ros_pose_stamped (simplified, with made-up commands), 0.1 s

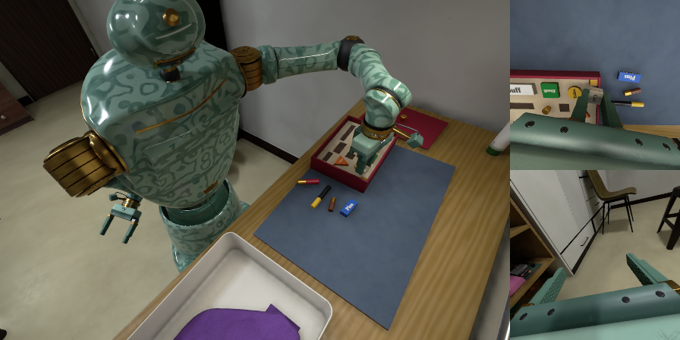R -132 -323 497, 36 -89 -28, -93 -36 -4, 110. L 530 270 835, 1 -1 -100, -15 -99 1, 23. Base. Camera 657 -242 1367, -50 45 -74, 74 67 -9
right_pose: {position: {x: -0.1319, y: -0.3233, z: 0.4970}, orientation: {x: 0.654, y: -0.462, z: 0.503, w: 0.325}}
right_gripper: {position: 0.1100}
left_pose: {position: {x: 0.5302, y: 0.2701, z: 0.8352}, orientation: {x: 0.997, y: -0.075, z: 0.004, w: 0.003}}
left_gripper: {position: 0.0227}
base: {forward: 0.0000, left: 0.0000, turn_left: 0.000}

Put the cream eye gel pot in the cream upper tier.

right_pose: {position: {x: -0.1319, y: -0.3234, z: 0.4969}, orientation: {x: 0.654, y: -0.462, z: 0.503, w: 0.325}}
left_pose: {position: {x: 0.4920, y: 0.3121, z: 0.8372}, orientation: {x: 1.000, y: -0.016, z: -0.001, w: 0.004}}
left_gripper: {position: 0.0169}
base: {forward: 0.0001, left: 0.0000, turn_left: 0.000}
